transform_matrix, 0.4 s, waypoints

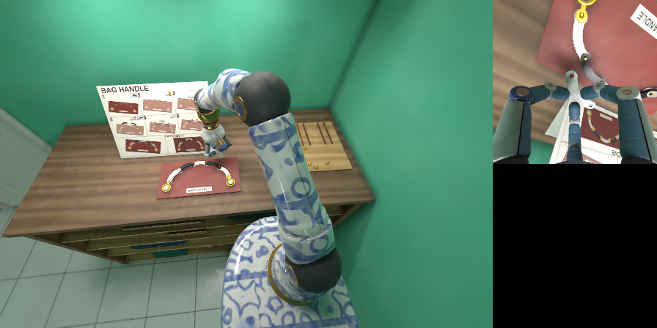R 530 217 67, -1 0 -100, 4 100 0, 19, tips 0 -18 132, 16 9 132, -14 8 132. Base. Head -6 56. Camera 11 144 711, 56 -6 -82, -10 -99 0
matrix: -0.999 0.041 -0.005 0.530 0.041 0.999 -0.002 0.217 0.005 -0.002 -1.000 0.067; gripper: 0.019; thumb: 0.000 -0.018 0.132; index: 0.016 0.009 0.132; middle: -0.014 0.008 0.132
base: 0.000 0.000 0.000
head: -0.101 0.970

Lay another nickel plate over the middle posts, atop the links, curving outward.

matrix: -0.897 -0.441 -0.007 0.520 -0.441 0.897 0.005 0.287 0.004 0.008 -1.000 0.059; gripper: 0.004; thumb: 0.000 -0.016 0.131; index: 0.012 0.005 0.130; middle: -0.012 0.008 0.132
